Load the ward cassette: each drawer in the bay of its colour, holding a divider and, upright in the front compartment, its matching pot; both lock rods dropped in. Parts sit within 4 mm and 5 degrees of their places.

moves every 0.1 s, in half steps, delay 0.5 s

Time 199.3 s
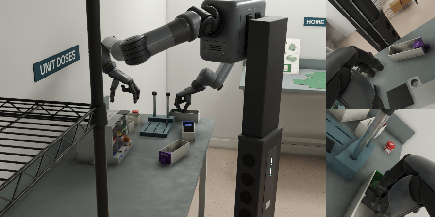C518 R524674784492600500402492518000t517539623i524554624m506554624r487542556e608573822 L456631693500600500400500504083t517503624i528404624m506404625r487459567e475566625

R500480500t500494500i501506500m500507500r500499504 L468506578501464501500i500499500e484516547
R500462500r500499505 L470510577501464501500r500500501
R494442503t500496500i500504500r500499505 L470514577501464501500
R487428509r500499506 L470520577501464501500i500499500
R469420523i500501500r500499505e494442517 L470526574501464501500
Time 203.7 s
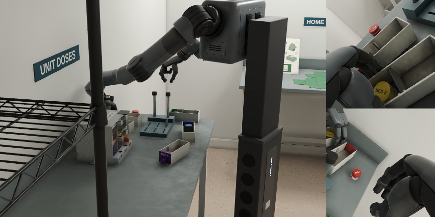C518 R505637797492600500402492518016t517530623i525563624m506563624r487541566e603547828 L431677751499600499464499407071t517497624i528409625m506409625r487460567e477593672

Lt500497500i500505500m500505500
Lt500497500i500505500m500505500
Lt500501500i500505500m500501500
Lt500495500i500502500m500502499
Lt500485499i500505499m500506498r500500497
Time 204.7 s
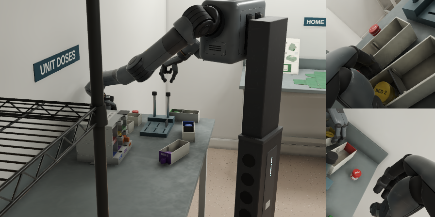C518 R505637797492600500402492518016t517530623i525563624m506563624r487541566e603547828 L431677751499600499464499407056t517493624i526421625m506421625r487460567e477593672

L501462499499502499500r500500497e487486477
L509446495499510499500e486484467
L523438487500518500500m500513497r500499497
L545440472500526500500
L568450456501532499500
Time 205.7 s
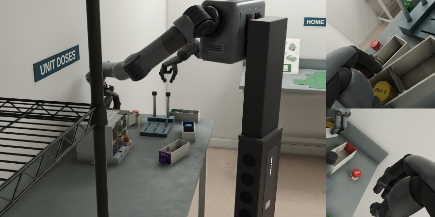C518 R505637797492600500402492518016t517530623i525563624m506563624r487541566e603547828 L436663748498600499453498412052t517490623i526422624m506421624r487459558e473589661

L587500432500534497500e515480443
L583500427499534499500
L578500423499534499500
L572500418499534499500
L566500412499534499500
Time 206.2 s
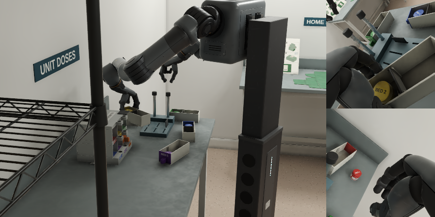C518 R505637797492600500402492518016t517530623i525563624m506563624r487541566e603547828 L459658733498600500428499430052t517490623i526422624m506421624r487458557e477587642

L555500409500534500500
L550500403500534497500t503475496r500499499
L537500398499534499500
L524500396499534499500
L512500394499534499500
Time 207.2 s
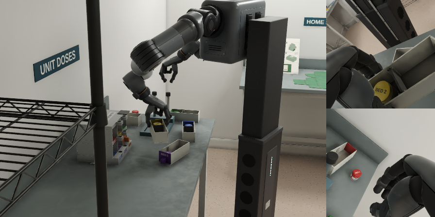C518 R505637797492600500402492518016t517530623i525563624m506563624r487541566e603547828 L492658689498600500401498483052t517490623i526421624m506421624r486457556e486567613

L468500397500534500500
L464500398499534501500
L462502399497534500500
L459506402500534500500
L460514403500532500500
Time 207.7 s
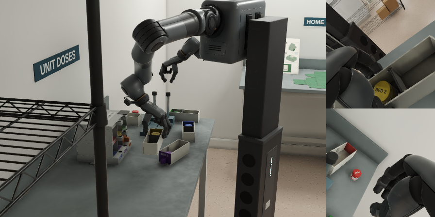C518 R505637797492600500402492518016t517530623i525563624m506563624r487541566e603547828 L491658661498600501401498514052t517490623i526421624m506422624r486457556e489549607

L463524415499530501500
L472542434499528501500
L482552460499524501500
L492552483499514501500
L499542496
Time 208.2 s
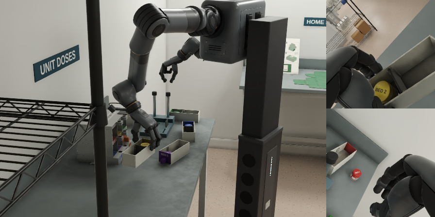C518 R505637797492600500402492518016t517530623i525563624m506563624r487541566e603547828 L480659630499600501412499548052t517490623i526421624m506422624r486457556e490538607

L500524503
hold
hold
hold
hold
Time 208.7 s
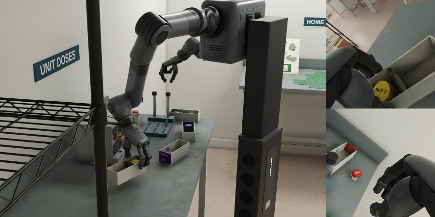C518 R505637797492600500402492518016t517530623i525563624m506563624r487541566e603547828 L473669615500600500425500566052t517490623i526421624m506422624r486457556e491546605

hold
hold
L501498501
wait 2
Lt501475497
hold
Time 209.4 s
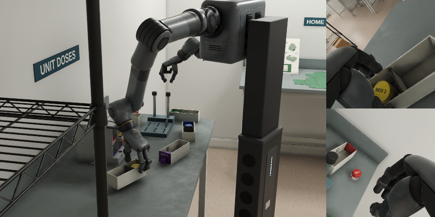C518 R505637797492600500402492518016t517530623i525563624m506563624r487541566e603547828 L473672615499600500425499566052t517490623i526421624m506422624r486457556e492549604

L500504500
L501514499499502501500
L501522499
L501524499497502500500
L500516500
L500508500
hold
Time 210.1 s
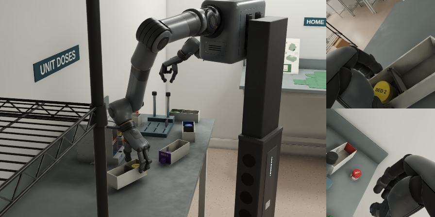C518 R505637797492600500402492518016t517530623i525563624m506563624r487541566e603547828 L473673615499600500425499566052t517490623i526422624m506422624r486457556e492550604

hold
hold
Lt501487499i500506499m500507499
L500498500t500499500i500501500m500501500
L500496500t500501500i500499500m500499500
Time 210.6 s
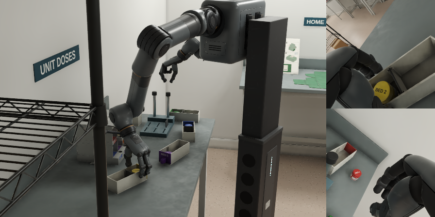C518 R505637797492600500402492518016t517530623i525563624m506563624r487541566e603547828 L474677615499600498426500567052t517490623i526422624m506422624r486457556e493555604

Lt500501500i500498500m500498500
L501496501t500501500i500498500m500498500
L500494500t500502500i500497500m500497500
L500480500t500507500i501491500m500491500r500502504
L500462500t500506500i501491500m500490500r500503506
L500448500t500503500m500493500r500502507
L501442499i500497500r500501506
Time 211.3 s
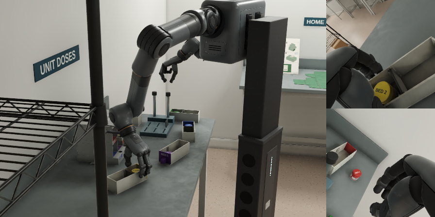C518 R505637797492600500402492518016t517530623i525563624m506563624r487541566e603547828 L473677615499600498426500567057t516493623i527420625m506420625r486457556e492555604

L501448501t500499500r500500505
L500458500
L500476500
L500492500
hold
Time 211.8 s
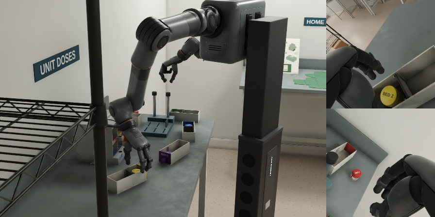C518 R505637797492600500402492518016t517530623i525563624m506563624r487541566e603547828 L473670615498600498426500567072t516499624i527411625m506410625r487460562e492547604

hold
B496500500
B484500500
B468500500
B455500501
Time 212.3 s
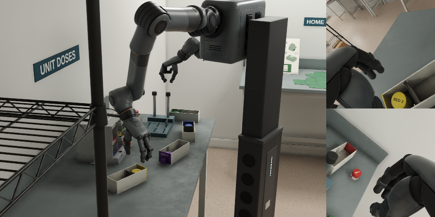C518 R505637797492600500402492518016t517530623i525563624m506563624r487541566e603547828 L474661615499600498426500567072t516498624i528409625m506409625r487460566e491537606

B448500502
B447500502
B454500502
B467500502
B483500501
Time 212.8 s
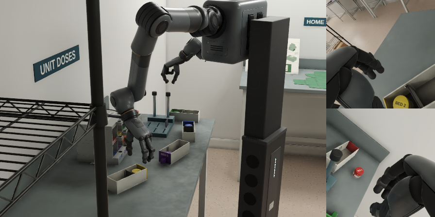C518 R509638795493600499402493519016t517530623i525563624m506563624r487541566e609547824 L477661613499600498426501567072t516498624i528409625m506409625r487460566e495537603

hold
hold
hold
hold
hold
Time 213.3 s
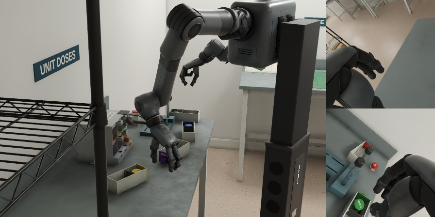C518 R532636778491600501402491519016t517530623i525563624m506563624r487541566e629547809 L500660596498600499426499567072t516498624i528409625m506409625r487460566e516537588

hold
hold
hold
hold
L500480500t500499500i500501500m500501500
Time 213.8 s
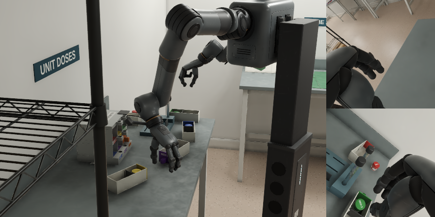C518 R530638778492600500402492518016t517530623i525563624m506563624r487541566e629547809 L499661596499600498426500567072t516498624i528409625m506409625r487460566e517537587

L501458499501500501500t500493500i499507500m500507500
L503436500508496509500t500488500i499512500m500512500
L498422504515492516500t500488500i499512500m500512500
L484412509519490521500t500489500i499512500m500512500
L470414511519490521500t500490500i499512500m500512500
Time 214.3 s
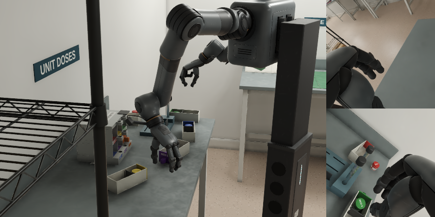C518 R531637778492600500402492519016t517530623i525563624m506563624r487541566e629547809 L499661596499600498426500567072t516498624i528409625m506409625r487460566e517537587

L468438510515492516500t500491500i499510500m500510500
L473464506509496510500t500491500i500505500e524466511
L474478505507498507500t501499499m500502499e526490487
L473478503505496509500t501492498i499506499m500506498r500500498e538500468
L473478506505496509500t500498500i500501500m500501500r500500501e546510455
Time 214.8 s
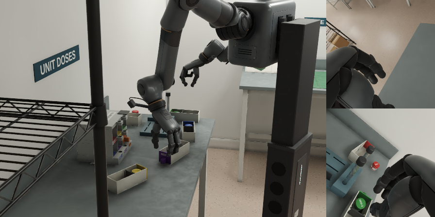C518 R531637778492600500402492519016t517530623i525563624m506563624r487541566e629547809 L498644597488599507424486563046t516485624i526423625m506423625r487460566e517511598

L474478510507498507500t500494499i500503499m500502499r500500499e549520450
L462468524509496513500t500502501i500498500m500498501r500500501e546516461
L440456541515492522500t500501501e536504480
L427456556517490525500
L423462567517490525500
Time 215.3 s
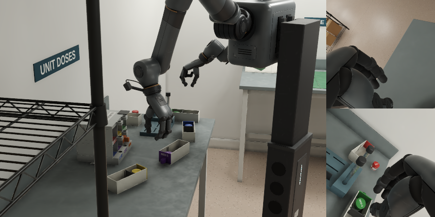C518 R531637778492600500402492519016t517530623i525563624m506563624r487541566e629547809 L490632599476596515423471558025t517475623i525433625m506434624r487460566e525501600

L426470576517490525500
L430478580516490526500
L435484586516492526500
L441488589514492525500
L448492594513492523500
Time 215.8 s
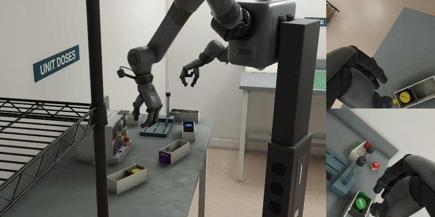C518 R531637778492600500402492519016t517530623i525563624m506563624r487541566e629547809 L477623608461589524426454549023t517473624i525434624m506434624r487460566e535504591

L452496598512492525500
L457500601512492525500
L463502605512492525500
L471504608512492525500
L481504610512492525500
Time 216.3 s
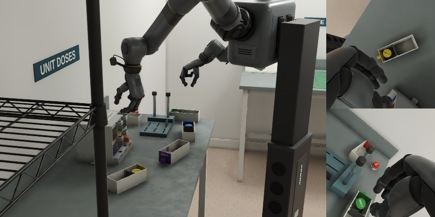C518 R531637778492600500402492519016t517530623i525563624m506563624r487541566e629547809 L458616630440574531435432535023t517473624i525434624m506434625r487460567e530508591

L492508610512490525500
L501512610510490526500
L515522608510492529500
L528530599510492529500e450610546
L545542578510490529500e465608545
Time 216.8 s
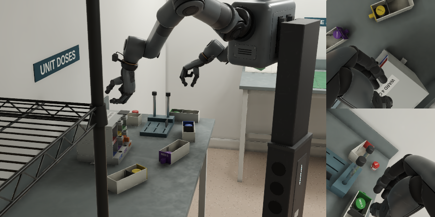C518 R531637778492600500402492519016t517530623i525563624m506563624r487541566e629547809 L447615655425557533448418524023t517473624i525434624m506434625r487460567e517521592

L557552556510490532500
L567564523509490530500
L572572496509490527500
L563572480507492526500
L549572474505494523500
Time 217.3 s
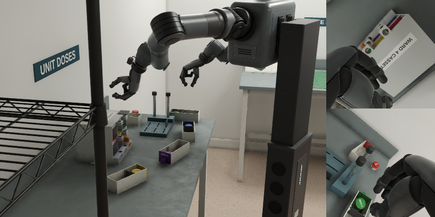C518 R531637778492600500402492519016t517530623i525563624m506563624r487541566e629547809 L448619686410533530469405511023t517473624i525434624m506434625r487460567e502546600

L529562481504498516500
L512548492
L503530500500500500500
hold
L500502500
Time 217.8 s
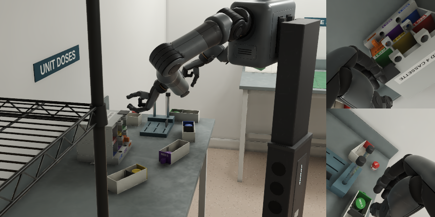C518 R531637778492600500402492519016t517530623i525563624m506563624r487541566e629547809 L464636692403506522494400501023t517473624i525434624m506434625r487460567e503572606

hold
hold
L494498500
L484498501
L479498500
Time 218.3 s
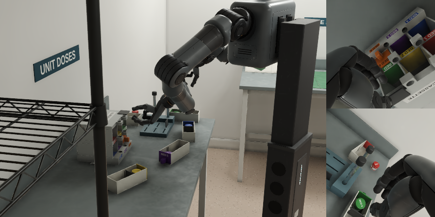C518 R531637778492600500402492519016t517530623i525563624m506563624r487541566e629547809 L468646689402499521501400500023t517473624i525434624m506434625r487460567e507580608

L480500502
L481500503500500503500
L481498503
L481498503500500500500
L484500504
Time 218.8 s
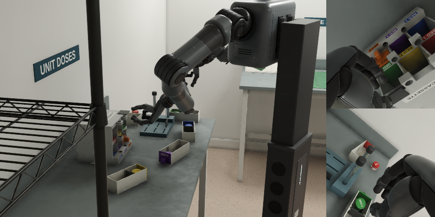C518 R531637778492600500402492519016t517530623i525563624m506563624r487541566e629547809 L467646689402499521501400500023t517473624i525434624m506434625r487460567e506579608

L489500502
hold
hold
hold
Lt500495500i500503500m500504500
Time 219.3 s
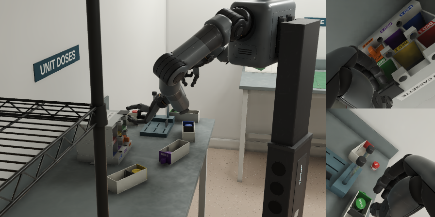C518 R531637778492600500402492519016t517530623i525563624m506563624r487541566e629547809 L461646690402498521502400500023t517473624i525434624m506434625r487460567e505579608

Lt500494500i500504500m500505500
Lt500494500m500505500
Lt500495500i500504501m500500499
Lt500495500i500504500
Lt500495500i500505500
Lt500495500i499506500
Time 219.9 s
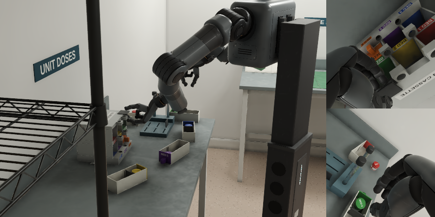C518 R531637778492600500402492519016t517530623i525563624m506563624r487541566e629547809 L460646690402499521501400500022t517472624i525434624m506435625r487460567e505579609

Lt500495500i500501500
Lt500499499i500503499
Lt500496498i500505498m500502500r500500499
Lt501493497i499507498m500503499r500500497
Lt501492497i499508498m500504499
